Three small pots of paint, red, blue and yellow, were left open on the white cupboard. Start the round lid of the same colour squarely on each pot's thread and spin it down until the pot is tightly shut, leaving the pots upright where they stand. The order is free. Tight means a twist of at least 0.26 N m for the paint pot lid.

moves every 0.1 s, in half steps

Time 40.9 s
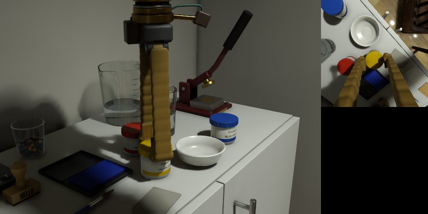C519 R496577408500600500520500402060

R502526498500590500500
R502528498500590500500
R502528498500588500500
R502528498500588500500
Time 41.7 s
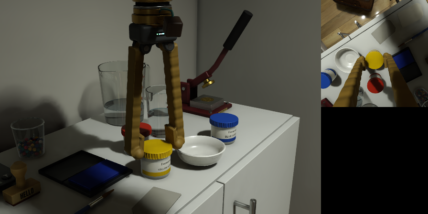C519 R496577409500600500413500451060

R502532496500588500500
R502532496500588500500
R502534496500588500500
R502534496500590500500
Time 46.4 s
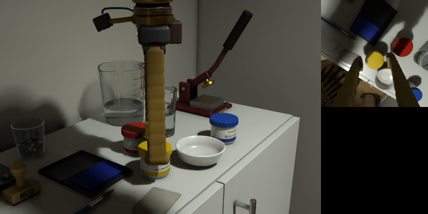C519 R496577409500600500491500600080

R500478500
R500458500
R500446500506500504500
R500442500512500509500
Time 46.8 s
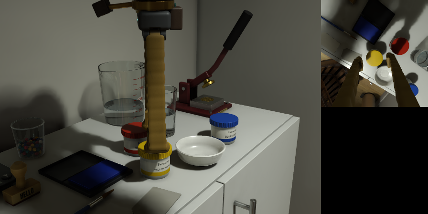C519 R496570408499600502492498600080

R502428498517500515500
R506422494521500517500
R513422487525500519500
R519432475525500519500
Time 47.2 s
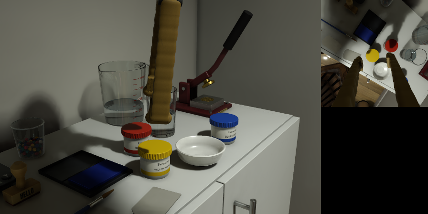C519 R497554407486598517493482598080

R528452465523500519500
R532476462523500519500
R528490465517500515500
R519496475512500511500
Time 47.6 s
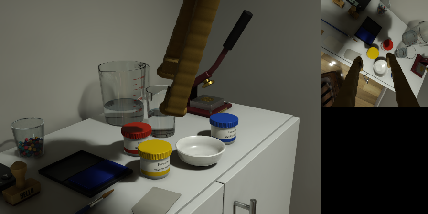C519 R503547400474591532496466594080

R509500488506500504500
hold
R500500500
hold
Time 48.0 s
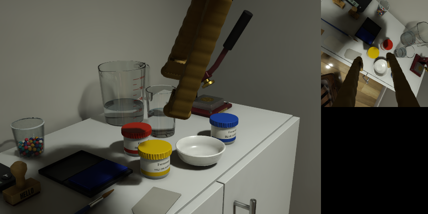C519 R505547398471589535497462593080

hold
hold
hold
hold
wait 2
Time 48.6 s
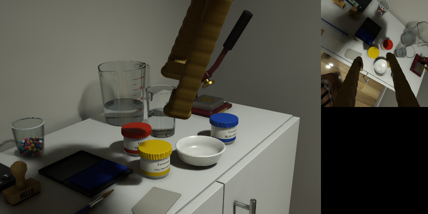C519 R505547398472589535497462593080

hold
hold
hold
hold
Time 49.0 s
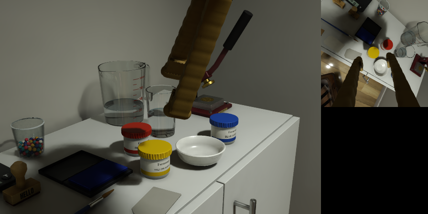C519 R505547398472589535497462593080

hold
hold
hold
hold
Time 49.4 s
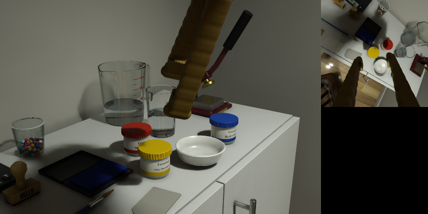C519 R505547398472589535497462593080

done
